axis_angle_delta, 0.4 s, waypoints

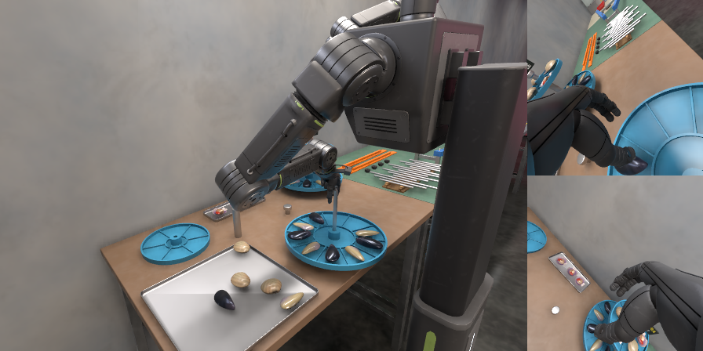R 414 -121 469, 0 0 -100, 98 17 0, 49, tips 13 9 104, 20 70 105, 5 70 105, -8 34 55, -18 33 50. L 283 -64 148, 1 0 -100, -35 94 0, 46, tips 13 -10 104, 20 -68 105, 5 -69 105, -8 -34 55, -18 -33 50. Base. Camera -238 675 566, 71 -61 -35, -66 -75 -5

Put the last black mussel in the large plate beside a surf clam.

right position: 0.0 0.1 0.0; gripper: 4.9; thumb: 0.0 0.0 0.0; index: 0.0 0.0 0.0; middle: 0.0 0.0 0.0; ring: 0.0 0.0 0.0; little: 0.0 0.0 0.0
left position: 0.9 17.2 -3.2; rotation: -0.01 0.04 -1.00 10.2; gripper: 4.6; thumb: 0.0 0.0 0.0; index: 0.0 0.0 0.0; middle: 0.0 0.0 0.0; little: 0.0 0.0 0.0
base: 0.0 0.0 0.0
